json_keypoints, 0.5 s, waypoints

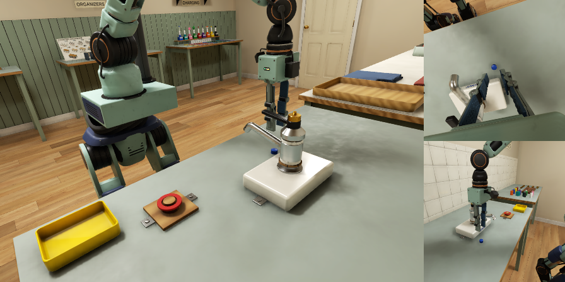R 478 246 105, 1 1 -100, 0 100 1, 34. Base. Camera 862 -307 374, -70 57 -44, 65 75 -6
{"arm": {"points": [476.5, 244.9, 225.2, 477.6, 218.9, 105.0, 477.8, 273.1, 105.5]}, "base": [0.0, 0.0, 0.000]}

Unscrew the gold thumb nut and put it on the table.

{"arm": {"points": [479.7, 243.3, 295.6, 469.7, 218.8, 175.4, 491.7, 268.3, 175.7]}}
